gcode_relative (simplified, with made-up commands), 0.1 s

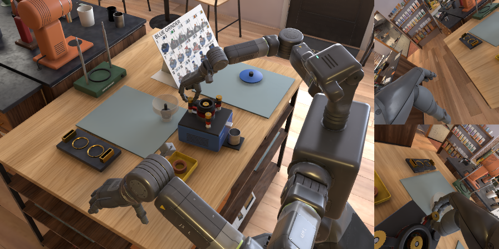R 560 -210 186, 0 0 -100, 96 29 0, 17, tips 14 32 124, 24 64 125, 6 63 124, -9 40 58, -21 40 52. L 398 487 409, 0 0 -100, -100 0 0, 96, tips 15 12 123, 21 -106 124, 4 -106 125, -13 -107 122, -28 -104 102. Base. Camera 27 858 1142, 34 -65 -68, -90 -44 -2

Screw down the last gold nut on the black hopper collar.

T1 G91 G1 X0.5 Y-0.1 Z-0.5 A0.0 B-0.1 C-10.3 S1.3
